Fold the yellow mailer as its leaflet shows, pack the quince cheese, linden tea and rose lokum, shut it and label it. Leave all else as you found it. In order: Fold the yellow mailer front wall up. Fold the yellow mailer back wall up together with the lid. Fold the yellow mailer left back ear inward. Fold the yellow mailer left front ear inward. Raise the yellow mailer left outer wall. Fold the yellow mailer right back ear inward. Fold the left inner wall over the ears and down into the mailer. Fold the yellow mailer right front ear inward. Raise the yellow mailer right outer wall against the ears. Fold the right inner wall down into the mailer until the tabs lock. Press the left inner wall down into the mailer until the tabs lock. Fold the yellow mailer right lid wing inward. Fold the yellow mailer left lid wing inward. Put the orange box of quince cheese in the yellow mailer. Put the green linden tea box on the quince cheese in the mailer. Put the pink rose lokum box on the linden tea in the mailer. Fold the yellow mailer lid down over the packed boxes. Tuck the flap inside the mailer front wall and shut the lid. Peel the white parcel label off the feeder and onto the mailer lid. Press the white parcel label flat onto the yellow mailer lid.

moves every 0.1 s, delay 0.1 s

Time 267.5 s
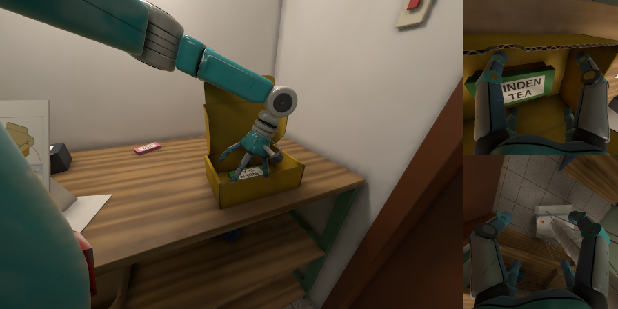C528 R578544215498599488400497497110t500439623i561500623m500561623r438500623e623475165 L507566343460592499464484408126t500571623i571500623m500430623r429500623e462487340 E543527

L499498500
L499496500
L500490499
L500483499
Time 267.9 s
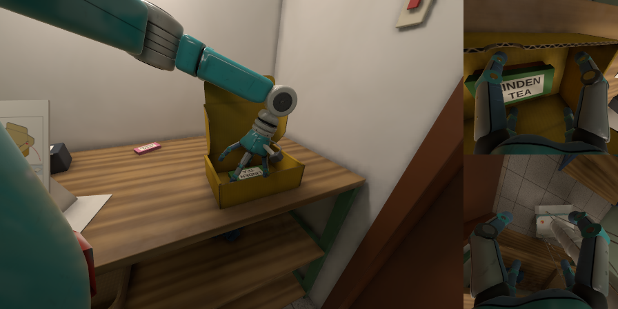C528 R578544215498599488400497497110t500439623i561500623m500562623r438500623e623475165 L507564343460592499464484408126t500571623i571500623m500430623r429500623e462486340 E543527

L500475497
L501468494
L499466488501500498500
L496466483501500495500
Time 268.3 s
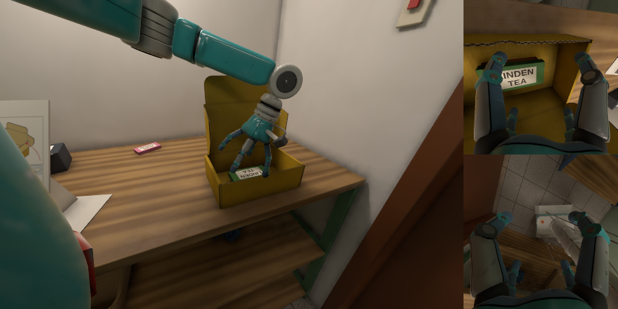C528 R578544215498599488400497497110t500439623i561500623m500561623r438500623e623475165 L507552341462592500464485408126t500571623i571500623m500430623r429500623e459479342 E543527

L490470475502500492500
Re501500500 L485473468504500488500e470479504
L483475465504501486500
L482474467503500487500
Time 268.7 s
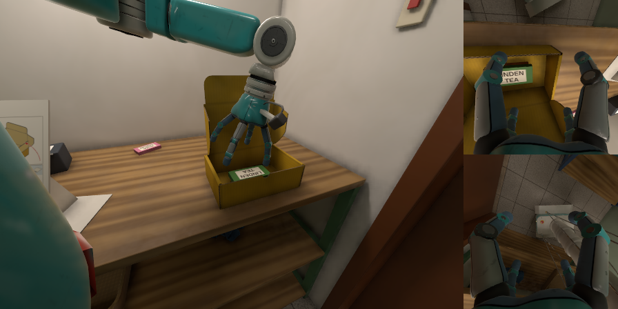C528 R578544215498599488400497497110t500439623i561500623m500562623r438500623e623475165 L503540328478597505462496408126t500571623i571500623m500430623r429500623e447471343 E543527

L482466481502495490500
L483456496501491493500
L482452505500488494500
L480452508499487494500
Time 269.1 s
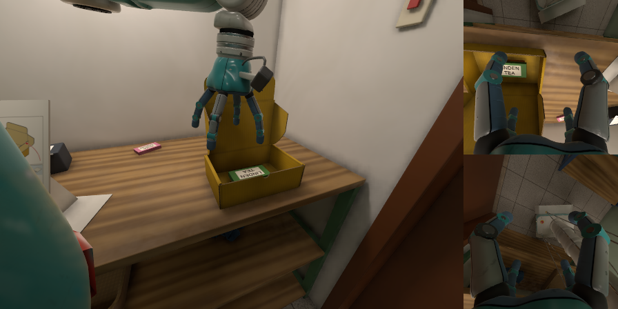C528 R578544215498599488400497497110t500439623i561500623m500561623r438500623e623475165 L496526324489599506470503405126t500571623i571500623m500430623r429500623e436464342 E543527

L478454511498485493500
L476456514498484493500
L474459519497482493500
L472464523497480493500
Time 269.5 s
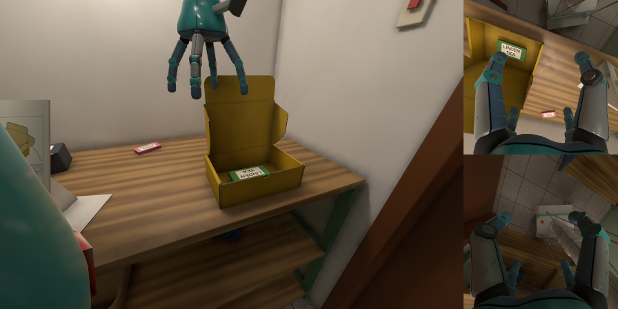C528 R578544215498599488400497497110t500439623i561500623m500561623r438500623e623475165 L485504331501600501498501400126t500571623i571500623m500430623r429500623e413453334 E543527

L469473528496478493500
L467482533496477493500
L467492537496477494500
L467500538495477495500
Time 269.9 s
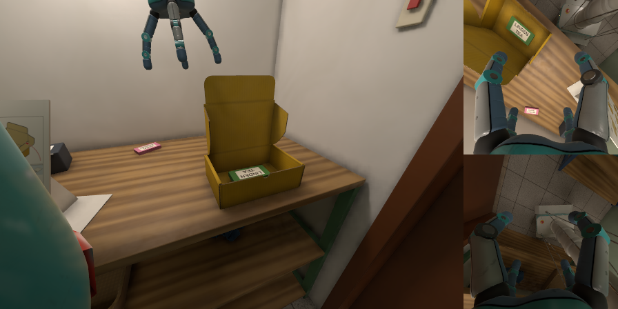C528 R578544215498599488400497497110t500439623i561500623m500562623r438500623e623475165 L473496343510599498528495404126t500571623i571500623m500430623r429500623e400451326 E543527

L468508538495478496500
L469514537496479496500
L470519536497481496500
L470522535498481497500
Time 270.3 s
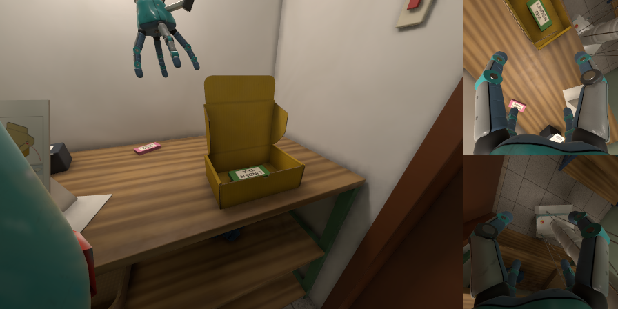C528 R578544215498599488400497497110t500439623i561500623m500561623r438500623e623475165 L459501360519598495557485419126t500571623i571500623m500430623r429500623e392450319 E543527

L471525534499482497500
L472527533499482497500
L472528531499483497500
L472529530499483497500
